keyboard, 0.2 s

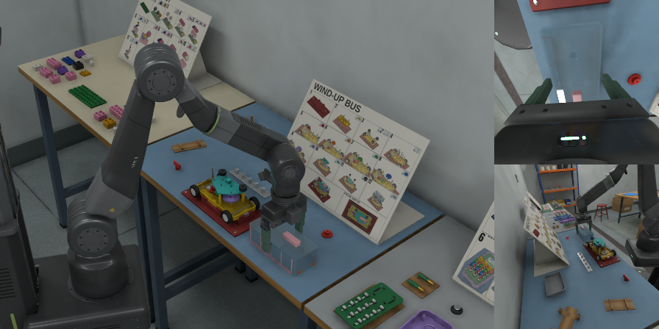R 94 1135 1321, -1 100 0, 78 0 63, 98. Base. Camera 1980, 0 57 82, 100 0 0

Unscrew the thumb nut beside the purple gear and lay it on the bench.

> a1
